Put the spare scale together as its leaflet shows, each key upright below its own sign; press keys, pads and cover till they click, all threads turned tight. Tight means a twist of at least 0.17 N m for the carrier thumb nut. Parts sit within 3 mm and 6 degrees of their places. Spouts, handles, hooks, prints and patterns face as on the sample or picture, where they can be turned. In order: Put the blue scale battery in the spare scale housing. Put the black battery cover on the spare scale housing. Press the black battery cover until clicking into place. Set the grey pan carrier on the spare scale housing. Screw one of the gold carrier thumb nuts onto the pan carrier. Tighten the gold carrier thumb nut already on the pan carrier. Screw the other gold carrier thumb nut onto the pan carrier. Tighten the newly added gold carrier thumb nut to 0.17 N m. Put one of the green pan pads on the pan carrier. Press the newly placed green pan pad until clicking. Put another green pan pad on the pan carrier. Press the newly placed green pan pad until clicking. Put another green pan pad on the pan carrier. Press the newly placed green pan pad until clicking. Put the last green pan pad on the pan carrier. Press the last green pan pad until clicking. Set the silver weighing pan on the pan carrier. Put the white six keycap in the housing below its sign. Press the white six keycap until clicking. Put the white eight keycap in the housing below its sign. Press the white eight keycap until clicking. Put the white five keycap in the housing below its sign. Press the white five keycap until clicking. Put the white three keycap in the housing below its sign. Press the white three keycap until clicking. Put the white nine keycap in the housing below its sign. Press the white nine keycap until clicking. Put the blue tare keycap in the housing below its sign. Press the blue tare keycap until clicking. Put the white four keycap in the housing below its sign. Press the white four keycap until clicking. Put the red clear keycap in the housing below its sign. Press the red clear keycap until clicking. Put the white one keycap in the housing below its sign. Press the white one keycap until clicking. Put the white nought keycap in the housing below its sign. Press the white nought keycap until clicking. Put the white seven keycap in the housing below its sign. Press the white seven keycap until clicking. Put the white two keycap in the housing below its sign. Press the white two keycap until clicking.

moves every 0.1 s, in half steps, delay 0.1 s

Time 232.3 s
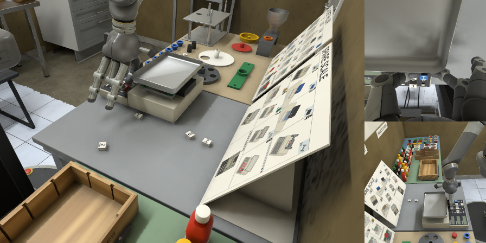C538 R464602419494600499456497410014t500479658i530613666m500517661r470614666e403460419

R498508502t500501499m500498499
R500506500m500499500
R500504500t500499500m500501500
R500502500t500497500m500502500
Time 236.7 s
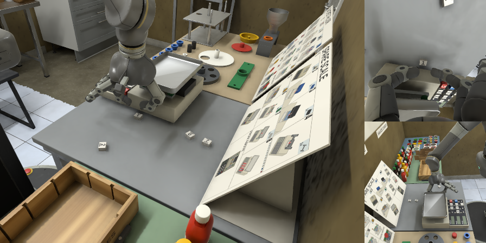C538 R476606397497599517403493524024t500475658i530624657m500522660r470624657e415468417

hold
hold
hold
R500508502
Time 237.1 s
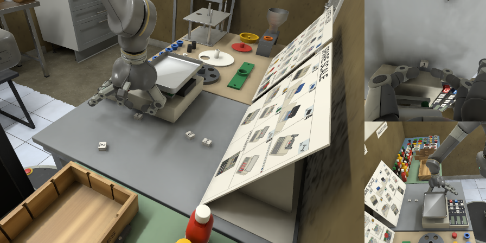C538 R476608398497599517403494523024t500475658i530624657m500522660r470624657e416469417

R502516502
R500520502
R498520500
R498518498
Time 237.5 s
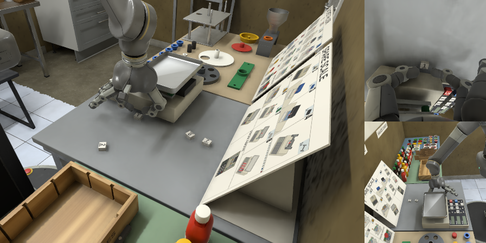C538 R476611399497599517403493523024t500475658i530624657m500522660r470624657e418471418

R500512498t500504500m500496500
R500508500m500495500
Rt500504500m500495500
R500502500t500504500m500495500
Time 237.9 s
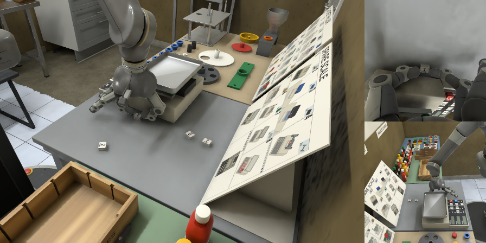C538 R476614398497599517403494523018t500477658i530624657m500519660r470624657e419472418

Rt500504500m500495500
Rt500500499m500499500
Ri500498502m500497498r500499501
Ri500494505r500497503
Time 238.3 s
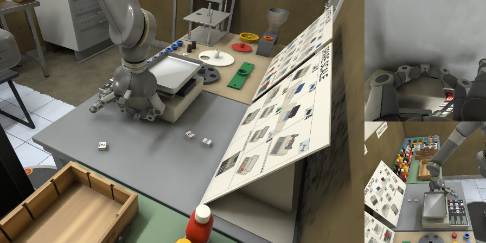C538 R476614398498599517403494523015t500479658i530624657m500517661r470624657e419472418

Rt500502499i500493506m500496498r500495504
R498498502i500492506m500497499
R491488505i500494504r500497503
R480474511i500496503r500495504
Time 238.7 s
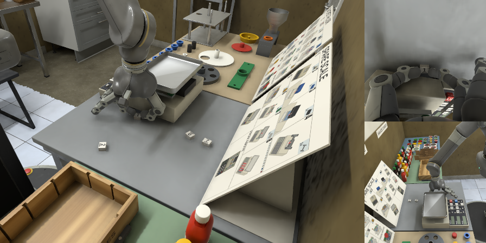C538 R476613399497599517403494523015t500478658i530617663m500516660r470619661e418471418

R458460519
R436454527
R415460534
R403470542500500500500
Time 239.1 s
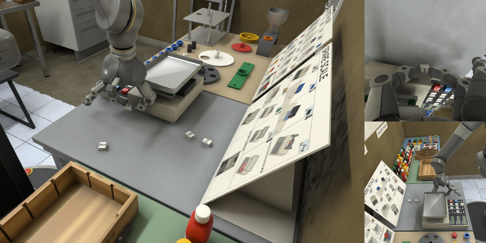C538 R465605403498599517403494523014t500479658i530614665m500516660r470615665e404460418

R407478555
R423482570500496502500
R462486581500482502500
R502488584500464502500
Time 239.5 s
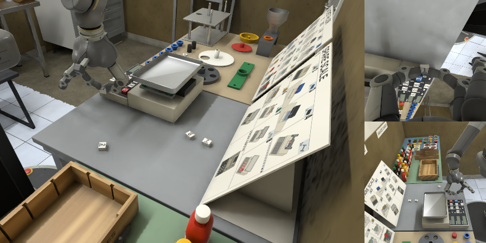C538 R446600417498599517402495520014t500479658i530614665m500516660r470615665e389453419

R523492575499438504500
R531496564499416504500
R532498558501406504500
R532500560502406502500
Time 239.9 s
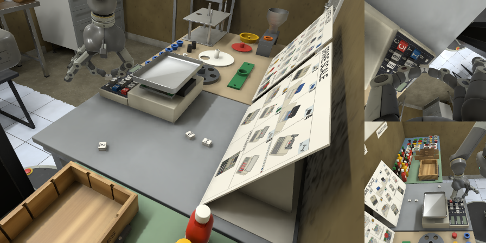C538 R451598432489599512405493469014t500479658i530614665m500516660r470615665e394457425

R532504560500406502500
R529508558500412500500
R524510549500438500500
R518510536500466500500
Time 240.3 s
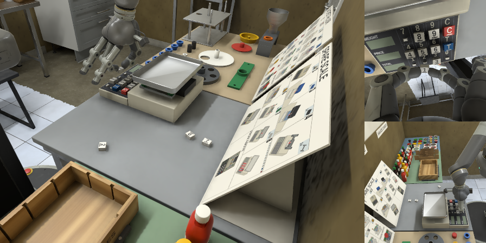C538 R457599445482598501446491416014t500479658i530614665m500516660r470615665e400463431

R509508518500486500500
hold
R500500500502500498500
hold
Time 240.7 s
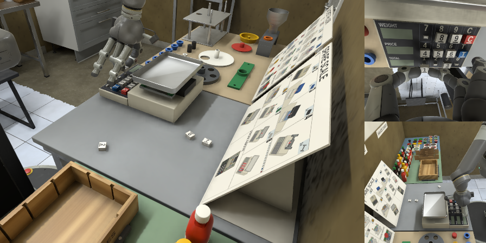C538 R459601449482598499456491411014t500479658i530614665m500516660r470615665e402465432

hold
R500504500
R500510500
R500512500
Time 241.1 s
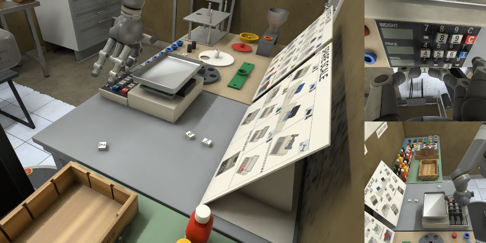C538 R459601449482598500456492411014t500479658i530614665m500516660r470615665e402465432

R500510500t500501500i500499501
R500508498i500499500m500499500
Rt500499500i500500499m500501500
R500502500t500498500i500501499m500503500
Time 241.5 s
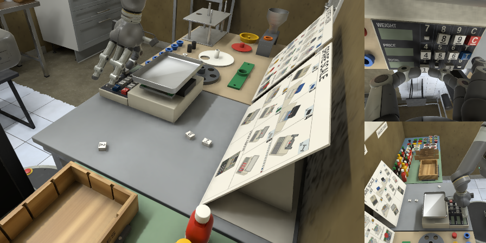C538 R459604449482598500455492411014t500479658i530613666m500516660r470615665e403466433

Rt500497500m500504500
Rt500498500i500505497m500504500r500504497
Ri500507495r500507495
Ri500508494r500508494
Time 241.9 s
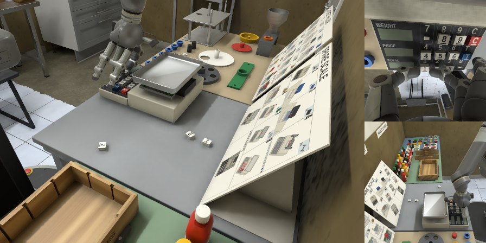C538 R459604449482598500455492411020t500476658i530617663m500520660r470617664e403466433

R498492498499496494500i500506495r500505495
R497486495496492487500t500501500r500503497
R492486490495490483500i500502498
R489494482495490481500r500502498
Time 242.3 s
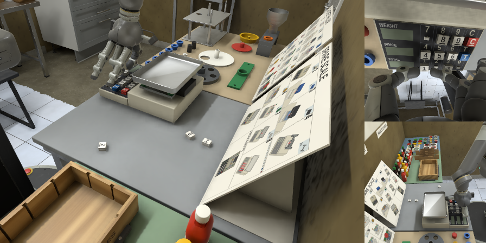C538 R459602448489599497459493409021t500476658i530623658m500521660r470623658e398463433

R489500480496492485500i500501499
R491504482
R495512491498498498500
R498518498
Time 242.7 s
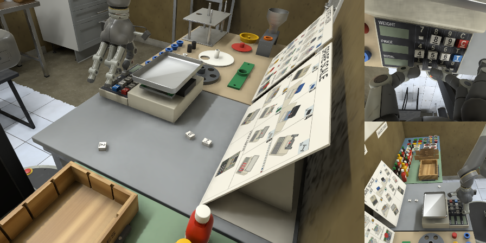C538 R457602444498600495462495407021t500477658i530624657m500521660r470624657e394460432

R498520500
R498520498
R499524496t500498502
R499524496
